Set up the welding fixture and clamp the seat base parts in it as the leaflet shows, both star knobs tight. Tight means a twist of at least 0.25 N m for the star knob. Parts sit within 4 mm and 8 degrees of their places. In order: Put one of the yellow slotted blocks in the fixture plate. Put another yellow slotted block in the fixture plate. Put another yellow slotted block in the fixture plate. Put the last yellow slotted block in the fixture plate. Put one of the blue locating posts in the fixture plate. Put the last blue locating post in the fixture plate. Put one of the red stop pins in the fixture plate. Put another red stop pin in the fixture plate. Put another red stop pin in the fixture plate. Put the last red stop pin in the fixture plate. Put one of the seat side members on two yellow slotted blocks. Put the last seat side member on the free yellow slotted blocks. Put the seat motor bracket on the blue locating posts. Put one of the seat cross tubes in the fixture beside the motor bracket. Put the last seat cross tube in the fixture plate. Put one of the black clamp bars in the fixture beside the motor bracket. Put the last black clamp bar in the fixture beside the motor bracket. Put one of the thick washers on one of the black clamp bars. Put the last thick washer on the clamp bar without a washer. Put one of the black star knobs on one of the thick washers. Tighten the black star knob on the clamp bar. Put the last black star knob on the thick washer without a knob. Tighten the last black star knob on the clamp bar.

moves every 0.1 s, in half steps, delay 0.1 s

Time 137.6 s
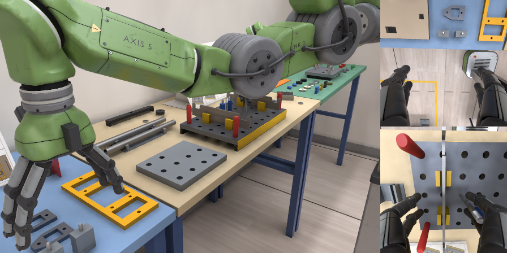C522 R561593555498600498439497421087t519448647i518551647m482551647r482448647e595535487 L450568338500600500563500577126t518574647i518426647m482426647r482574647e517524371

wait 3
R502488501
R503470499
R494462493
R480460482
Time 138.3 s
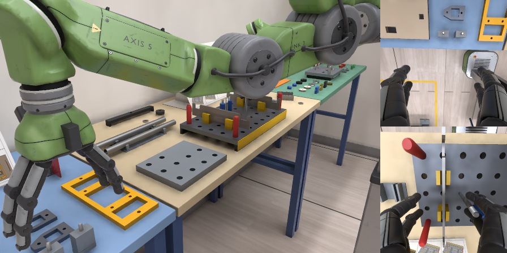C522 R560589555498600498438497421087t519448647i518551647m482551647r482448646e595534487 L450568338500600500563500577126t518574647i518426647m482426647r482574647e517524371

R490454483501500498500
R520440496503502497500
R546436514
R563442535500502500500
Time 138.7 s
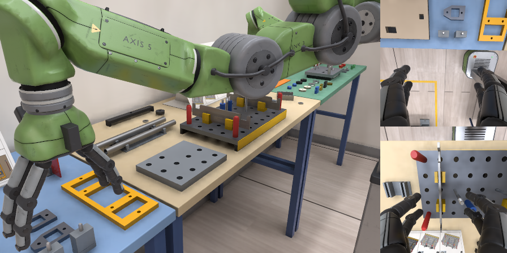C522 R561577553499600500438500422088t519448647i518551647m482551647r482448646e595530485 L450568338500600500563500577126t518574647i518426647m482426647r482574647e517524371

R565464545498506499500
R559492544498512499500
R547510532
R536514514501492498500
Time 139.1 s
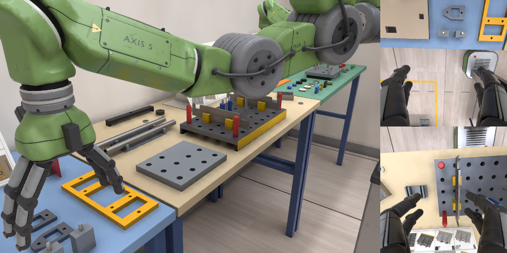C522 R574572562499600499434499425088t519448647i518551647m482551647r482448646e598525490 L450568338500600500563500577126t518574647i518426647m482426647r482574647e517524371

R523508502503486499500
R512502497
hold
hold
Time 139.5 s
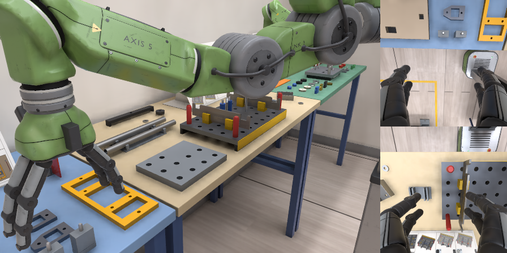C522 R578573563499600500438500421088t519448647i518551647m482551647r482448646e599526490 L450568338500600500563500577126t518574647i518426647m482426647r482574647e517524371

hold
hold
R502500501
R504500502
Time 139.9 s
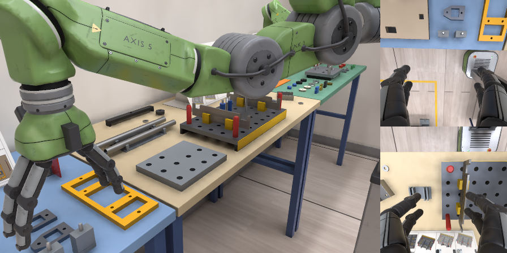C522 R577574563500600500438500421088t519448647i518551647m482551647r482448646e599526490 L450568338500600500563500577126t518574647i518426647m482426647r482574647e517524371

hold
R503500499
hold
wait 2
B505493500
